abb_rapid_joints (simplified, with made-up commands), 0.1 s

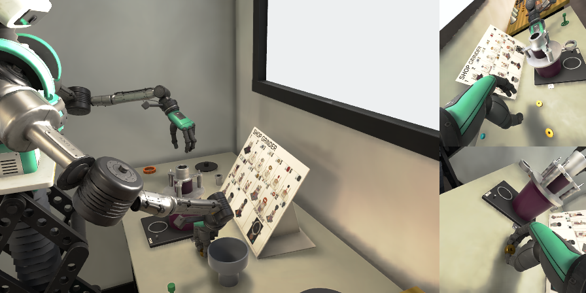R joints 46 44 -77 72 106 -50 -83, 427 -175 16, 0 0 -100, 1 100 0, 19, tips 15 29 124, 24 62 126, 6 63 125, -10 40 64, -21 39 58. L joints 31 49 -33 97 78 -67 -37, 483 210 201, 0 -1 -100, -50 87 -1, 47, tips 15 -15 124, 24 -78 125, 6 -78 125, -10 -40 66, -21 -39 60. Torso joints 370. Base. Camera 172 -972 651, 34 87 -35, 93 -37 -2
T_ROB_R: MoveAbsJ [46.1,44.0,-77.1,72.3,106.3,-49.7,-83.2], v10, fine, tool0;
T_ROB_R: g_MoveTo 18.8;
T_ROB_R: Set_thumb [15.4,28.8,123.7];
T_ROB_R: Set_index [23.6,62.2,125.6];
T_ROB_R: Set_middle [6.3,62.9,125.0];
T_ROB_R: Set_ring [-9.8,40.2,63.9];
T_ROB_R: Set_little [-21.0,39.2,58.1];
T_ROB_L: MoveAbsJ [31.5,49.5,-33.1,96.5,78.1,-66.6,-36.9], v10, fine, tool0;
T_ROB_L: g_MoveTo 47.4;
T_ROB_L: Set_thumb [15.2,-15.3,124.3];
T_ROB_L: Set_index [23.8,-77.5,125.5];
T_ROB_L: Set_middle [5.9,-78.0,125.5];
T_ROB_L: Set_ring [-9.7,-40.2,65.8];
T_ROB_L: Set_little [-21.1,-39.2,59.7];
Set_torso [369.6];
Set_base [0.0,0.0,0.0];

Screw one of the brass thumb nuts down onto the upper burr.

T_ROB_R: g_MoveTo 3.6;
T_ROB_R: Set_thumb [16.2,37.4,121.8];
T_ROB_R: Set_index [22.5,56.1,123.5];
T_ROB_R: Set_middle [6.3,58.6,123.7];
T_ROB_R: Set_ring [-9.8,40.2,60.9];
T_ROB_R: Set_little [-20.2,39.2,55.6];
T_ROB_L: g_MoveTo 47.5;
T_ROB_L: Set_thumb [15.4,-15.4,124.3];
T_ROB_L: Set_index [23.8,-77.4,125.5];
T_ROB_L: Set_middle [5.8,-78.0,125.4];
T_ROB_L: Set_ring [-9.7,-40.4,65.8];
T_ROB_L: Set_little [-20.9,-39.1,59.6];
Set_base [-0.1,0.0,0.0];
